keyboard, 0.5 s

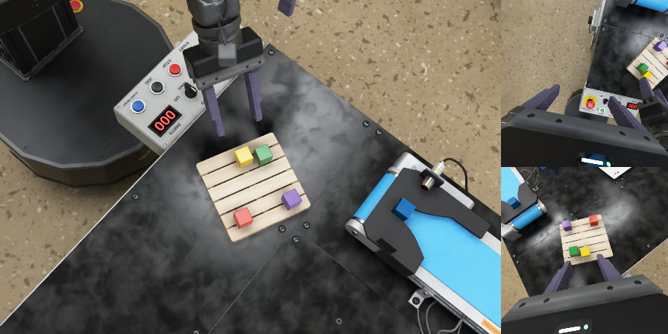R 45 826 366, 21 87 -45, -90 0 -43, 57. L 153 718 558, 0 100 0, -63 0 -78, 110. Camera 923, 8 94 32, 100 -8 0

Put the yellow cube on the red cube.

R> a1 f33 s9 x5
